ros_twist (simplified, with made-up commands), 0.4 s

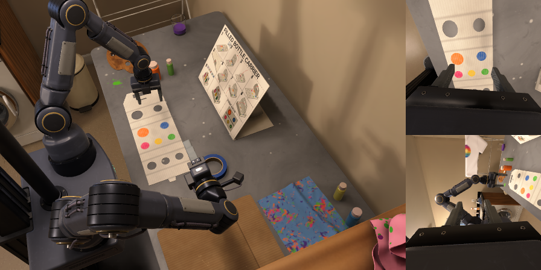R 421 -137 406, 0 100 -1, 12 -1 -99, 45. L 395 336 163, -1 0 -100, 97 -24 -1, 78. Base. Camera 298 -717 1250, 17 58 -80, 93 -37 -8

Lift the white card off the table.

right_twist: {linear: {x: 0.001, y: 0.006, z: -0.003}, angular: {x: 0.01, y: 0.00, z: -0.01}}
right_gripper: {position: 0.045}
left_twist: {linear: {x: -0.021, y: 0.155, z: -0.176}, angular: {x: 0.00, y: 0.01, z: 0.45}}
left_gripper: {position: 0.078}
cmd_vel: {linear: {x: 0.000, y: 0.000}, angular: {z: 0.000}}
